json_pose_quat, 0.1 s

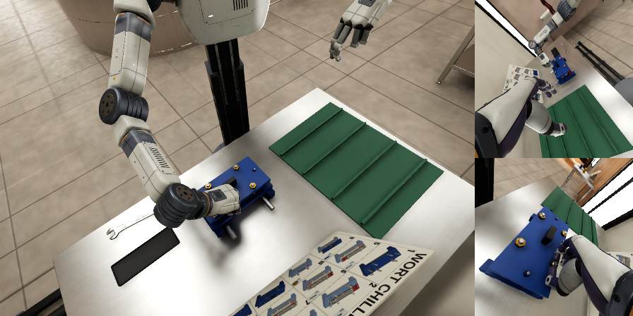R 589 -184 82, 0 -1 -100, -34 94 0, 4, tips 18 32 105, 19 60 108, 7 43 72, -10 40 64, -21 39 58. L 388 244 347, 0 0 -100, -37 93 0, 70, tips 15 -5 125, 24 -89 125, 6 -89 125, -10 -40 66, -22 -40 59. Base. Camera 898 -171 745, -57 9 -82, 29 95 -10
{"right": {"position": [0.589, -0.184, 0.082], "rotation": [0.000, 0.170, -0.985, 0.003], "gripper": 0.004, "thumb": [0.018, 0.032, 0.105], "index": [0.019, 0.060, 0.108], "middle": [0.007, 0.043, 0.072], "ring": [-0.010, 0.040, 0.064], "little": [-0.021, 0.039, 0.058]}, "left": {"position": [0.388, 0.244, 0.347], "rotation": [0.000, -0.188, 0.982, -0.001], "gripper": 0.070, "thumb": [0.015, -0.005, 0.125], "index": [0.024, -0.089, 0.125], "middle": [0.006, -0.089, 0.125], "ring": [-0.010, -0.040, 0.066], "little": [-0.022, -0.040, 0.059]}, "base": [0.000, 0.000, 0.000]}

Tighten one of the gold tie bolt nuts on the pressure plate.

{"right": {"position": [0.589, -0.187, 0.082], "rotation": [0.001, -0.091, -0.996, 0.002], "gripper": 0.000, "thumb": [0.020, 0.050, 0.096], "index": [0.022, 0.042, 0.097], "middle": [0.007, 0.043, 0.069], "ring": [-0.010, 0.040, 0.061], "little": [-0.020, 0.040, 0.055]}, "left": {"position": [0.388, 0.243, 0.347], "rotation": [0.001, -0.188, 0.982, 0.000], "index": [0.024, -0.090, 0.125], "middle": [0.006, -0.090, 0.125]}}
